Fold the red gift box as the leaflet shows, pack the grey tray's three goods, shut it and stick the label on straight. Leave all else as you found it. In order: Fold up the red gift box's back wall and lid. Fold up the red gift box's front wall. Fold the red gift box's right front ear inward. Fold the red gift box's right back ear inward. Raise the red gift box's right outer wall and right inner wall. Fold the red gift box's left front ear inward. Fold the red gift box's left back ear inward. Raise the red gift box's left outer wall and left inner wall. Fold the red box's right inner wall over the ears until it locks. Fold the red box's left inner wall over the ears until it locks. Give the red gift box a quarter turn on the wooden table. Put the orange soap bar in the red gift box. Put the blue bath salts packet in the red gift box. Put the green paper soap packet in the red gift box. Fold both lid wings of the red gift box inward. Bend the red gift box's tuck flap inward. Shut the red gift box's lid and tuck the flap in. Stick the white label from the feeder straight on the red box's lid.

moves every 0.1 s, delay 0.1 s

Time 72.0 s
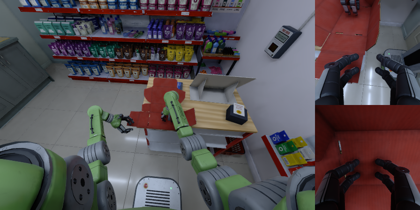C552 R522689364500600500400500508036t519474647i518526646m482526646r482473646e540625289 L451685344571571501500501400041t519528646i518472647m482472646r482528647e438619278 E504552

L530501499
Ri500504502m500505502 L534501500
Rt499499500 L528500509
L517499520
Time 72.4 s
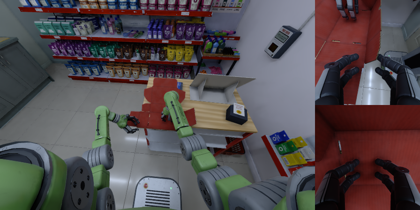C552 R522689364500600500400500508036t519474647i518526647m482526647r482473647e540625289 L463685344570571500500500400041t519528646i518472647m482472646r482528647e443620275 E505552

L511498529
Rt500499500m500505501 L512496533500502500500
Ri500504502 L519494530500506501500
Rm500506501 L528494524500511503500t500498500
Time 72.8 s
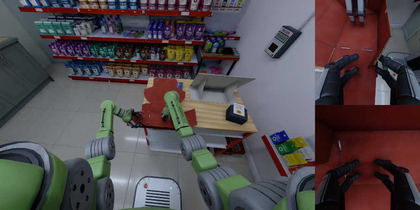C552 R522689364500600500400500508037t518473647i518526647m482526647r482473647e540625289 L468683356571571498498500400043t518530647i518472647m482472646r482528647e443619284 E505552

Ri500505502 L534496515501515507500e514496525
Re500502498 L536497507502517511500t500497500e520499518
Rm500506501r500501501 L533500499503518512500t500497500
Ri500506502 L528501495504517512500
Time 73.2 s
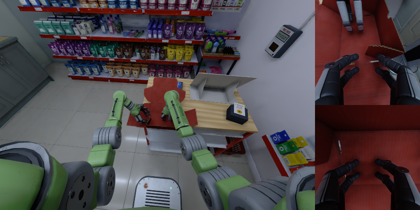C552 R522688364500600500400500508037t518473647i518526647m482527647r482473646e540625289 L481681360560578485476500403041t518528647i518472647m482472646r482528647e448616294 E505552

L521503492503514509500
L514501494502509506500
Rt501500500 L507501497501505503500
Rr500499501 Lt500501500
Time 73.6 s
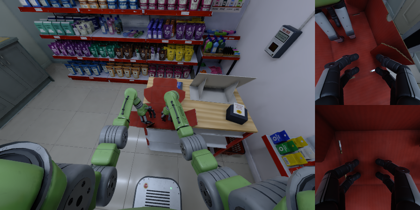C552 R522688364500600500400500508038t518473647i518527647m482528647r482474647e540625289 L488682358547585478459500409039t518527647i518472647m482472646r482528647e455615296 E504552

Rm500504501
Lt500502500
Rt499500500
Rr500498501
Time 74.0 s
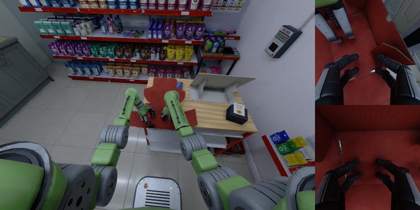C552 R522688364500600500400500508038t519473647i518527647m482528647r482474647e540625289 L488682358547586478458500409040t518527647i518472647m482472646r482528647e455615296 E505552

Rm500503501 L500501500
L500501499
Lt500502500
Rt500501500r500498501
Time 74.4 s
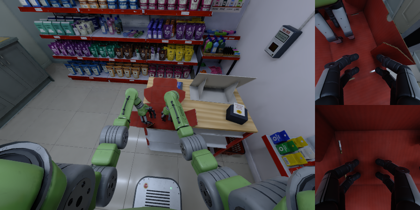C552 R522688364500600500400500508038t518473647i518527647m482527647r482474647e540625289 L488682357547586478458500409040t518528646i518472647m482472646r482528647e455615296 E505552

hold
Rm500503501r500497501 Lt501501500
Rt501500500
Rm500502501 L491497502
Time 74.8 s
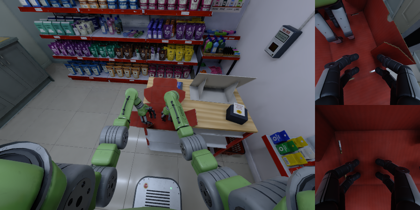C552 R522688364500600500400500508037t518474647i518526646m482527647r482474646e540625289 L488683357547586478458500409042t519529646i518472647m482472646r482528647e455615296 E505552

L479492505
L466492514500493498500
L456498525500483495500t499500500
Rr500497501 L453505534500474492500
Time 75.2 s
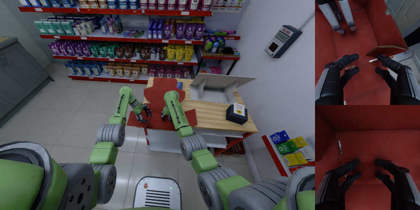C552 R522688364499600500400499508037t519474647i518526647m482527647r482474646e540625289 L478680361550585481464501407042t519529646i518472647m482472646r482528647e452613297 E505552

L454509539500469490500
L462510545499467490500t500499500
Rt499500500i500507501r500497501 L473508551500467490500
L491505549500472492500
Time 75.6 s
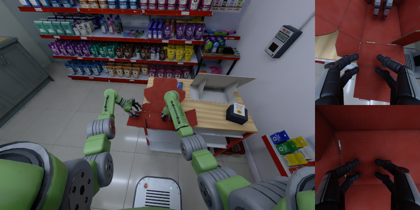C552 R522688364500600500400500508037t519473647i518526646m482527647r482473646e540625289 L461683379565576505507501400041t518529646i518472647m482472646r482528647e440613303 E505552

Ri500507502 L508504539500479494500
L523502524501487497500
Ri500507502 L533501508
L532500493501498500500
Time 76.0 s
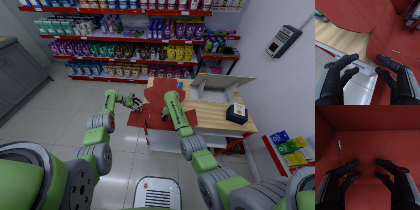C552 R522688363500600501400500508037t518473646i518526646m482527646r482473646e540625288 L465684392567571522532500405041t518528646i518471647m482472646r482528647e438612309 E505552

L521501483
L509500475500502500500
R502511497m500502502 L501498469500506500500
Rr500497502 L499496469500513499500i500501500
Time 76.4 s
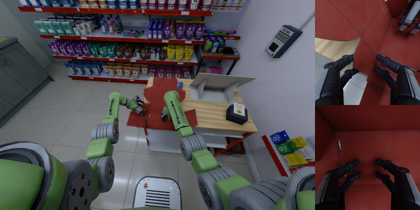C552 R522688364500600501400500508037t518474646i518526646m482527646r482473646e540625289 L472684385567571522531500405042t518528646i518470647m482472646r482528647e443617300 E504552

Ri500508503 L502494473500520499500
L509491481499522501500i500503499
L516491487499520503500i500504499
Ri500508502 L524493491499510507500i500504499
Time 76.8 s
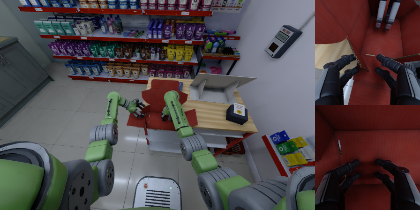C552 R523688364500600501400500508037t518473647i518526647m482526647r482473647e540625289 L474681374570572504506500400043t518528646i518470647m482472646r482528647e444616298 E505552

Rm500503501 L529497493499496511500i500504500e520508480
L531501494499486512500i500504500
L528503498499482511500
Rm500503501r500497501 L523505501498483509500r500502500
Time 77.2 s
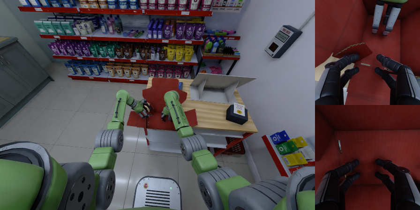C552 R522688364500600501400500508038t518473647i518527647m482527647r482474647e540625289 L484680372558581508513500401039t518528646i518474646m482472646r482527647e450618292 E505552

L517504503499487506500
L511502503499492504500i500499500
L505502501500496502500i500498501r500501500
L501500501
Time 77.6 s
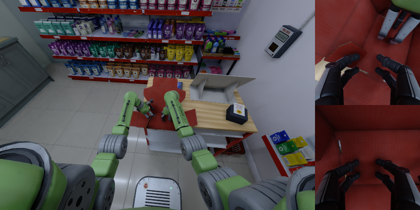C552 R522688364499600501400499508038t518473647i518527647m482527647r482474647e540625289 L490682373549586515529500404038t518528646i518474646m482472646r482528647e455619287 E505552

Li500498501
Rr500496501 Li500498500
Li500498500
Ri500506502m500502500 L495495501
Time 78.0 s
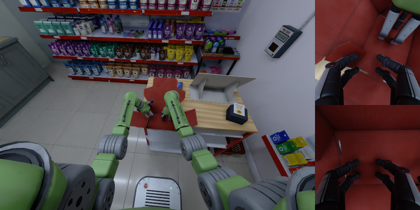C552 R522688364499600501400499508038t518473647i518527647m482527647r482474647e540625289 L490681373549586516529500404040t518528646i518473647m482472646r482528647e455619287 E505552

L485486501i500497500
L473476501501502500500
Rt501500500 L463471498503506500500
Rr500496501 L458476493507513501500i500500501
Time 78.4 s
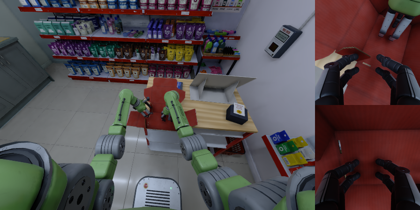C552 R522688364499600500400499508038t518473647i518527647m482527647r482474646e540625289 L482674373549586516528502404042t518528646i518470647m482472646r482529647e453617286 E505552

L457488485511522502500i500501500
Rr500496501 L457497480515528503500
Rm500502501 L458502477516531503500
L461505477517532503500
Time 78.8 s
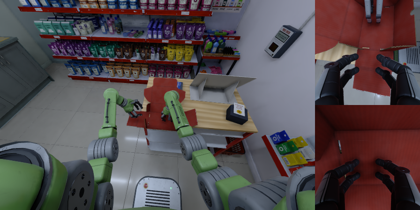C552 R522688364499600500400499508038t519473646i518527646m482527646r482473646e540624289 L464670366552584515496519402041t518528646i518471647m482472646r482529647e447617282 E505552

L464508479517532503500
L469512482517531503500
L474515485516531503500
Rt499500500 L479519487516531504500
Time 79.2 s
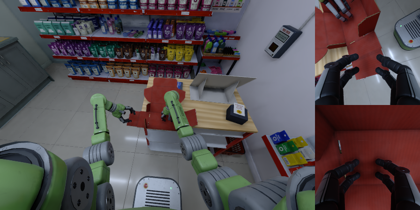C552 R522688364499600500400499508038t519473646i518527646m482527646r482473646e540625289 L450673357554583512454541421041t518528646i518471647m482472646r482529647e442620278 E505552

L484523489517531503500
Rr500496502 L488526491517531503500
L489527492517531503500
L494525492515528503500
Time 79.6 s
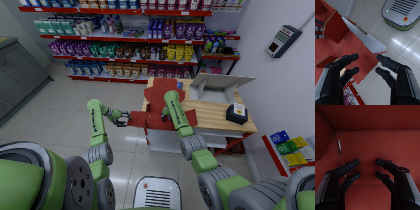C552 R522688364499600500400499508038t518473646i518527646m482527647r482473646e540625289 L443683353555583507425553461041t518528646i518471647m482472646r482529647e440625278 E505552

Rt500500501 L503520493513522500500
L514512494509514497500
Rt501500500 L525505495505507495500
L526489497502502496500
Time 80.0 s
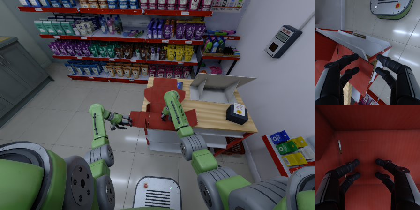C552 R522688364500600500400500508037t518474647i518527647m482527647r482473647e540625289 L445690350558581505419559492041t518528646i518471647m482472646r482529647e440629277 E505552

L519467499500500500500
L514453500500500503500
L517450499499500504500r500499500
L524453498499500505500
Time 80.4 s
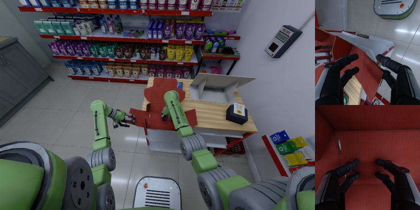C552 R522688364500600501400500508038t519473647i518527646m482527647r482473647e540625289 L453677349558582506419558493041t518528646i518471647m482472646r482530647e443627274 E505552

Rm500502501 L531456498499500505500
L538462498499500505500r500497499e512489496
Rr500496501 L543468497499501505500
L547475497499501506500
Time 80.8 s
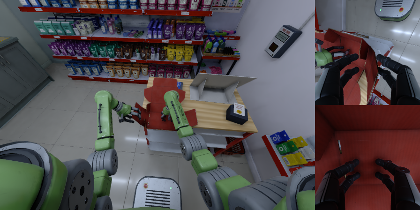C552 R522688364500600501400500508038t519473647i518527646m482527647r482473647e540624289 L466659348551586505414551492041t518528646i518471647m482472646r482530647e448621271 E505552

L549482497499500507500r500497499
L551491496499500509500
Rt499500500 L551498496499500511500r500497500
L541501497499500509500r500497500
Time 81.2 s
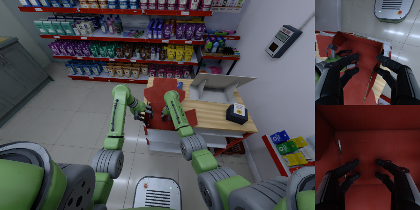C552 R522688364500600501400500508038t519473647i518527646m482527647r482473647e540625289 L486653346540592504409540492041t518528646i518471647m482472646r482529646e454618271 E505552

L522502499499500504500
L508502500
L503501500
L503501500
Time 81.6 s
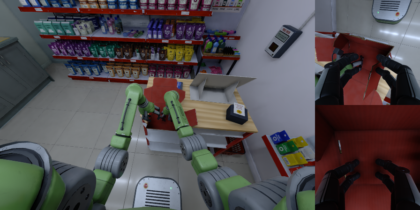C552 R522688364499600501400499508038t518473647i518527647m482527647r482473646e540625289 L494654346534594503406534491041t518528646i518471647m482472646r482529647e458617272 E504552

L503501500r500496499
L504501500
L504501500
Rt501500500 L489500502500500497500
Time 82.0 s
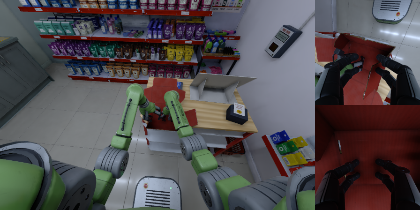C552 R522688364499600501400499508037t518473647i518527647m482527647r482473646e540625289 L496654346534594503406534491041t518528646i518471647m482472646r482528646e459617272 E505552

L462497504501500492500
L440500505501500489500r500498500
L434508506501500490500
Ri500506502 L436515506r500501501e481505504
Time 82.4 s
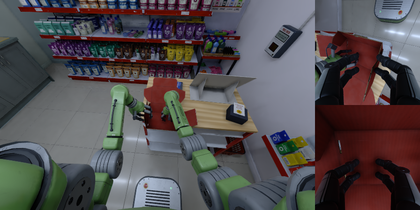C552 R522688364499600501400499508038t519474646i518527647m482527647r482473646e540625289 L479654347545589504411545492041t518528646i518471647m482472646r482526646e453618271 E504552

Re500501498 L440518506r500502501e483507509
L448511505r500502500
L460497504r500502500
Rt499500500m500502500 L475490502
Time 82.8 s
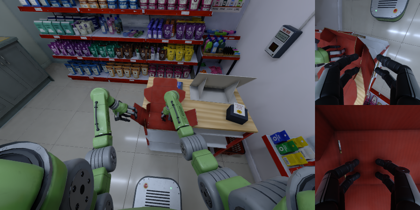C552 R522688364499600501400499508037t519473646i518527646m482527647r482473646e540624289 L455659349548588504413548492041t518528646i518471647m482472646r482527647e446619273 E505552

L489492502
Rr500496502
hold
hold
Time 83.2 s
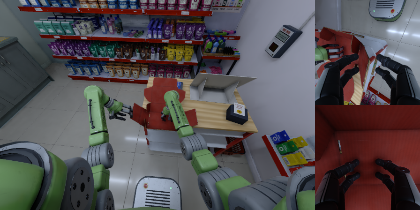C552 R522688364500600500400500508037t518474646i518527646m482527646r482473646e540624289 L451656350547588504412547492041t518528646i518471647m482472646r482528647e444617275 E505552

hold
Rm500501501
L502500500
hold
hold
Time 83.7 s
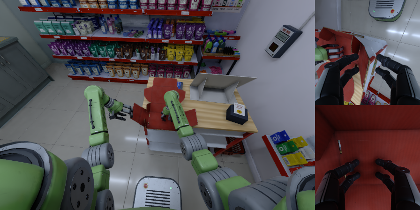C552 R522688364500600501400500508038t518473646i518527646m482527647r482473647e540624289 L451656349547588504412547492041t518528646i518471647m482472646r482528647e444617275 E505552

hold
R499503500500501500500t500494500i500512502m500507500r500489501 L509499509500502504500t500499500i500503500m500502500r500497500
R495496504501501499500t500491500i500517502m500512500r500484501 L518498520500503508500t500494499i500510498m500509498r500490498
R488495511503500499500i500519501r500483500 L528497531500505513500t500498500i500503500m500503500r500497500
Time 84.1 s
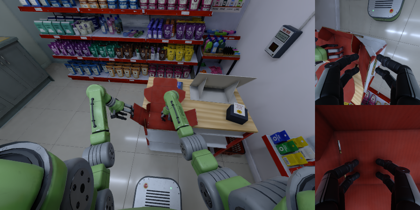C552 R522687364500600501400500508044t518470647i518530647m482530647r482469647e540624289 L453656352544590504410544494039t518528646i518472647m482473646r482527647e445616276 E505552

R483496517505500500500i500510500m500504500r500495499 L534498536500505516500i500499500m500499500r500501500
R482498518506500500500i500497499r500503499 L536500538501506517500t500502501
R484498517506500500500i500493499r500506499 L537504537501506517500m500498501
R489498516505500500500i500493499m500499500 L537509537501505517500
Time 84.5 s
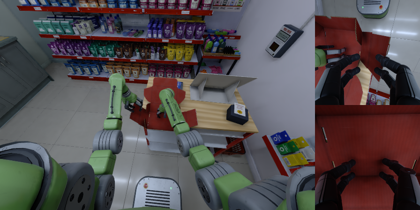C552 R515686370501600507400500508061t518465646i518541648m482537647r482461647e536621290 L465656366523597500403523501036t518526647i518474646m482474646r482525646e451613288 E505552

R493498517504500500500r500502500 L536512536501505516500
R497499517 L530512530501504513500
R500500517 L522510522502503509500
R501500517501500500500 L512506511502502505500
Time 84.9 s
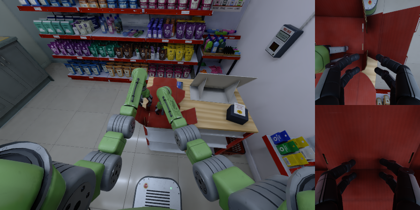C552 R512686378501599511400500508056t518465646i518536647m482536647r482464647e533618296 L478661380503600498400503507037t518527647i518473646m482474647r482526646e462609304 E505552

R503496512
R509482494499500500500
R518467474496501501500 L499499498
R527463463493502502500
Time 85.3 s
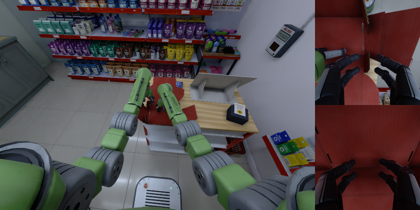C552 R514682379501599510400500508055t518465646i518536647m482536647r482464647e534614299 L480662382500600500400500509037t518527647i518473646m482474647r482526646e465608306 E505552

R535468462490504504500
R542473471490510509500
R548477480490517514500
R552479487490523517500
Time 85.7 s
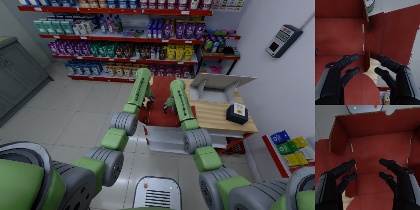C552 R529669367492600500402492519055t518465646i518536647m482536647r482464647e542616291 L480662382500600500400500509037t518527647i518473646m482474647r482526646e465608307 E505552

R553481489491525518500
R554480489492526519500
R554481489492526519500
R552483489492525519500
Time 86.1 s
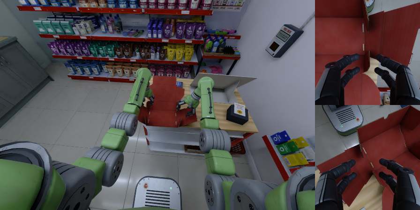C552 R550661362465593496420472553055t518465646i518536647m482536647r482464647e557611289 L480662382500600500400500509037t518527647i518473646m482474647r482526646e465608306 E505552

R549487488492525519500
R543495487492526518500e532495493
R537505486491526518500e527503490
R529518484491525517500
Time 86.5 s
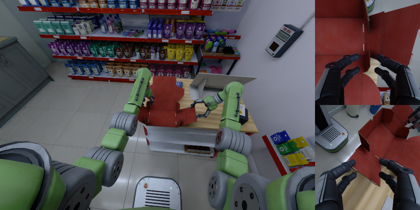C552 R569657358440580503455463581055t518465646i518536647m482536647r482464647e572606286 L480662382500600500400500509037t518527647i518473646m482474647r482526646e464608307 E505552

R524526483490525517500
R519535481489526517500
R515538481490526516500
R511534483492521513500
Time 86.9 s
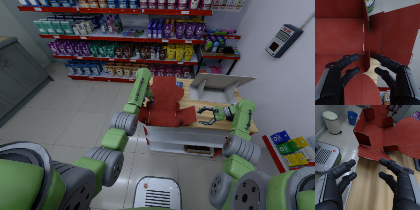C552 R578668352426565518497470595055t518465646i518536647m482536647r482464647e580611280 L480662382500600500400500509037t518527647i518473646m482474647r482526646e464608307 E505552

R508526487494516509500
R504514493496509505500
hold
hold
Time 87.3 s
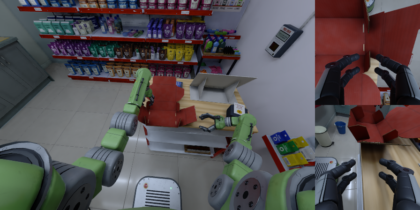C552 R581678348423557528519479596055t518465646i518536647m482536647r482464647e582617275 L480662382500600500400500509037t518527647i518473646m482474647r482526646e464608307 E505552

R498499499
hold
hold
R499498498 L498499498
L497498497
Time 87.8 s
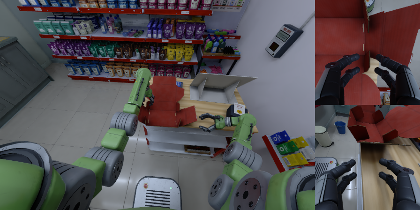C552 R581678348423557528519479596055t518465646i518536647m482536647r482464647e582617275 L480662382500600500400500509037t518527647i518473646m482474647r482526646e465608307 E505552

R499498498
hold
hold
hold
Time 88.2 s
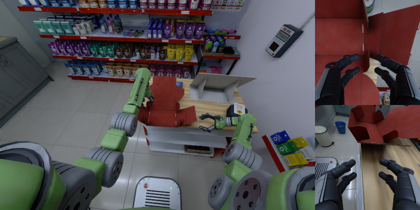C552 R581677348423557528519479596055t518465646i518536647m482536647r482464647e582617275 L479662382500600500400500509037t518527647i518473646m482474647r482526646e464608306 E505552

L498509499500499500500
L498519499
L497524499500499500500
L497521500
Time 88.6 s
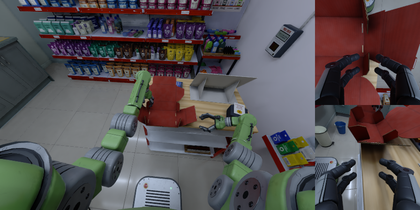C552 R581677348423557527519479596055t518465646i518536647m482536647r482464647e582617275 L479667382500600500400500508037t518527647i518473646m482474647r482526646e464609306 E505552

L497513499500499500500
hold
L499500498
hold
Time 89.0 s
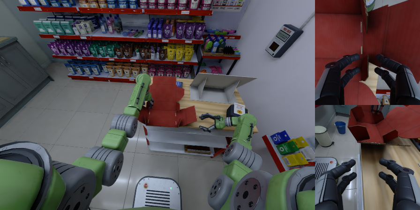C552 R581677348423557527519479596055t518465646i518536647m482536647r482464647e582617274 L478672382500600499400500507037t518527647i518473646m482474647r482526646e464611306 E505552

Lt500511500m500509500r500492501
Lt500522500m500514496r500486496
Lt500522500m500514496r500486496
Lm500514495r500486495
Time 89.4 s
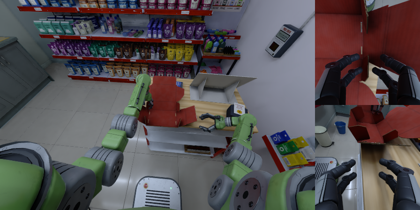C552 R581677348423557527519479596055t518465646i518536647m482536647r482464647e582617275 L478672382500600499400500507053t518542647i518473646m482483645r482517645e464612306 E505552

Lm500513494r500487495
L499499499m500512495r500488495
Lm500512494r500488494
Lm500513493r500487493
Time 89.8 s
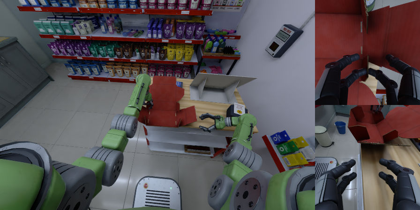C552 R581677348423557527519479596055t518465646i518536647m482536647r482464647e582617274 L478672382500600499400500507061t518551647i518473646m482492641r482508642e464612306 E505552

hold
hold
hold
hold
R482504505500499500500
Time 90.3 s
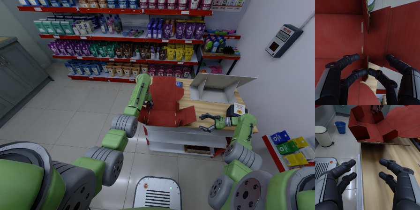C552 R581677348423557527519479596055t518465646i518536647m482536647r482464647e582617274 L478672382500600499400500507061t518551647i518473646m482493641r482507641e464611306 E505552

R466507511501498499500
R464495509503496499500
R473479506506494498500
R483478505512489496500
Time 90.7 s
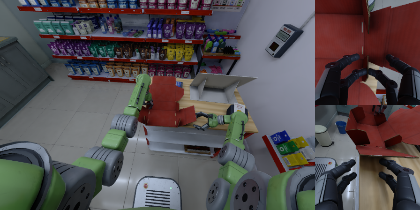C552 R570677351422558526514476596055t518465646i518536647m482536647r482464647e577618274 L478672382500600499400500507061t518551647i518473646m482493641r482507641e464611306 E504552

R488485506518484495500
R491490508521481494500 L501499494
R490491510522481494500 L501500489
R488491510522481494500 L501502484
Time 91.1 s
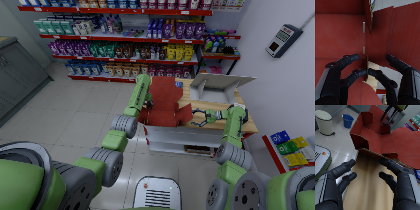C552 R565671355421558523490452587055t518465646i518536647m482536647r482464647e574618276 L479672381500600500400500507061t518551647i518473646m482493641r482507641e464612306 E505552

R485491510522481494500 L501503480
R484491511522481494500 L502506478
R483491512522481495500e499499508 L502509479e499516484
R483492512522481495500 L502511481
